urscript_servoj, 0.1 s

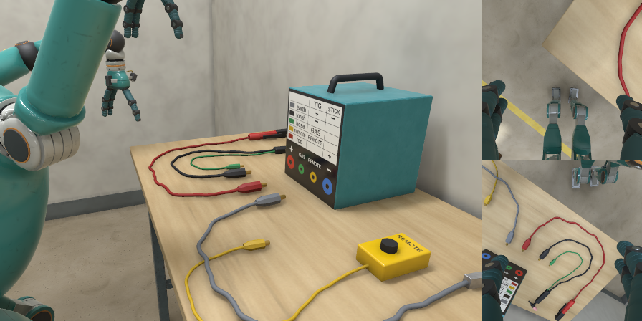R joints 28 146 34 84 -32 115 124, 339 -282 406, 0 0 -100, 1 100 0, 126, tips 0 -74 146, 12 73 147, -12 73 147. L joints 125 50 -73 92 -75 97 -19, 508 62 139, 0 0 -100, 0 -100 0, 126, tips 0 75 145, 12 -74 147, -12 -74 147. Torso joints 386. Base. Camera -273 -884 410, 80 49 -35, 52 -85 0
servoj([0.4821, 2.5493, 0.5970, 1.4614, -0.5580, 2.0019, 2.1575]) # right
rq_move(0) # right
set_thumb([0.000, -0.074, 0.146]) # right
set_index([0.012, 0.073, 0.147]) # right
set_middle([-0.012, 0.073, 0.147]) # right
servoj([2.1765, 0.8809, -1.2690, 1.6046, -1.3096, 1.7012, -0.3375]) # left
rq_move(0) # left
set_thumb([0.000, 0.075, 0.145]) # left
set_index([0.012, -0.074, 0.147]) # left
set_middle([-0.012, -0.074, 0.147]) # left
set_torso([0.386])
set_base([0.000, 0.000, 0.0000])

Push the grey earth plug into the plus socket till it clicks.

servoj([0.5204, 2.4828, 0.5533, 1.5489, -0.6086, 1.9587, 2.2018]) # right
rq_move(37) # right
set_thumb([0.000, -0.063, 0.146]) # right
set_index([0.012, 0.062, 0.147]) # right
set_middle([-0.012, 0.062, 0.147]) # right
servoj([2.1767, 0.8803, -1.2692, 1.6035, -1.3096, 1.7012, -0.3381]) # left
set_base([0.000, 0.000, -0.0002])
